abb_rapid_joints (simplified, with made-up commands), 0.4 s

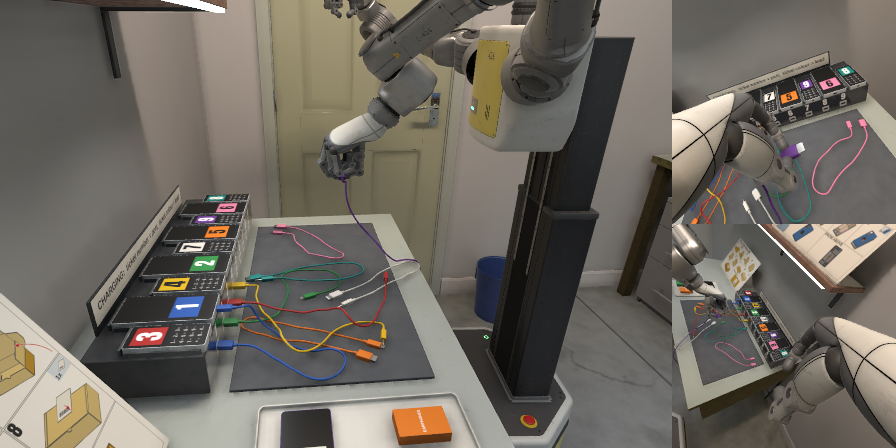R joints 80 68 -27 102 -72 93 -160, 478 -169 519, -12 12 -98, 72 69 0, 12, tips 16 31 122, 18 71 124, 7 47 80, -11 44 71. L joints 117 88 -125 134 -126 45 -76, 493 271 208, 6 -26 -96, -97 -24 0, 2, tips 18 -38 122, 20 -63 124, 7 -48 68, -11 -47 60. Torso joints 770. Base. Camera 516 1117 487, -1 -91 -41, -100 1 0
T_ROB_R: MoveAbsJ [80.5,68.1,-27.4,101.8,-72.0,92.8,-160.2], v10, fine, tool0;
T_ROB_R: g_MoveTo 12.4;
T_ROB_R: Set_thumb [16.4,30.8,122.2];
T_ROB_R: Set_index [17.9,71.4,123.9];
T_ROB_R: Set_middle [7.1,47.3,80.0];
T_ROB_R: Set_ring [-10.7,43.7,70.8];
T_ROB_L: MoveAbsJ [116.8,87.9,-125.0,133.8,-125.9,44.9,-76.1], v10, fine, tool0;
T_ROB_L: g_MoveTo 1.8;
T_ROB_L: Set_thumb [17.6,-37.7,122.2];
T_ROB_L: Set_index [20.0,-63.3,124.1];
T_ROB_L: Set_middle [7.3,-48.1,68.0];
T_ROB_L: Set_ring [-10.8,-46.9,60.2];
Set_torso [769.9];
Set_base [0.0,0.0,0.0];

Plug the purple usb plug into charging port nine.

T_ROB_R: MoveAbsJ [80.5,68.0,-27.5,101.4,-72.0,92.9,-160.5], v10, fine, tool0;
T_ROB_R: g_MoveTo 11.9;
T_ROB_R: Set_thumb [16.5,30.1,122.2];
T_ROB_R: Set_index [17.9,71.3,123.8];
T_ROB_R: Set_middle [7.1,47.0,79.6];
T_ROB_R: Set_ring [-10.8,43.9,70.6];
T_ROB_L: MoveAbsJ [113.4,82.1,-121.8,133.2,-128.9,50.9,-66.0], v60, fine, tool0;
T_ROB_L: g_MoveTo 0.2;
T_ROB_L: Set_thumb [21.5,-61.7,111.2];
T_ROB_L: Set_index [23.0,-40.4,110.7];
T_ROB_L: Set_middle [7.3,-47.9,68.0];
T_ROB_L: Set_ring [-10.7,-46.3,60.5];
Set_base [0.1,0.0,0.0];
